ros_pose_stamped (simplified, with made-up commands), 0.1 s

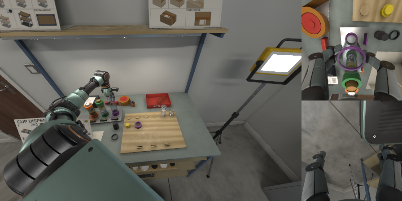R 74 -278 542, 14 -4 -99, 5 100 -4, 126, tips 0 -75 146, 12 74 147, -12 74 147. L 421 653 1025, 0 -1 -100, -77 -63 1, 46, tips 0 32 146, 12 -30 147, -12 -31 147. Base. Head 35 43. Camera 119 49 1599, 60 42 -69, 57 -82 0
right_pose: {position: {x: 0.0739, y: -0.2777, z: 0.5416}, orientation: {x: 0.022, y: 0.997, z: -0.020, w: 0.070}}
right_gripper: {position: 0.1261}
right_thumb: {thumb_x: 0.0000, thumb_y: -0.0749, thumb_z: 0.1456}
right_index: {index_x: 0.0115, index_y: 0.0737, index_z: 0.1467}
right_middle: {middle_x: -0.0115, middle_y: 0.0737, middle_z: 0.1467}
left_pose: {position: {x: 0.4208, y: 0.6531, z: 1.0246}, orientation: {x: 0.904, y: -0.428, z: 0.001, w: 0.004}}
left_gripper: {position: 0.0455}
left_thumb: {thumb_x: 0.0000, thumb_y: 0.0321, thumb_z: 0.1456}
left_index: {index_x: 0.0115, index_y: -0.0302, index_z: 0.1467}
left_middle: {middle_x: -0.0115, middle_y: -0.0309, middle_z: 0.1469}
base: {forward: 0.0000, left: 0.0000, turn_left: 0.000}
head: {pan: 0.612, tilt: 0.755}

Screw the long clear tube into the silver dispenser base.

right_pose: {position: {x: 0.0739, y: -0.2776, z: 0.5417}, orientation: {x: 0.022, y: 0.997, z: -0.020, w: 0.070}}
right_index: {index_x: 0.0115, index_y: 0.0736, index_z: 0.1468}
left_pose: {position: {x: 0.4203, y: 0.6529, z: 1.0366}, orientation: {x: 0.905, y: -0.425, z: 0.001, w: 0.005}}
left_gripper: {position: 0.0526}
left_thumb: {thumb_x: 0.0000, thumb_y: 0.0360, thumb_z: 0.1456}
left_index: {index_x: 0.0115, index_y: -0.0352, index_z: 0.1467}
left_middle: {middle_x: -0.0115, middle_y: -0.0359, middle_z: 0.1469}
head: {pan: 0.610, tilt: 0.755}
